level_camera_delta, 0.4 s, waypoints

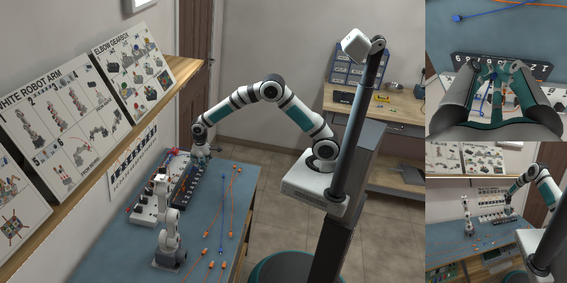R -2 1125 1559, 9 99 9, -91 12 -41, 11, tips 0 -13 145, 11 -4 144, 7 9 144, -7 15 146, -14 -8 146. Base. Camera 1289, 3 53 85, 100 -5 0

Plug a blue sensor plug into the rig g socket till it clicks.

R407524602534507538489t500501500i498501499m499498499r501492497l504506498 B500500500
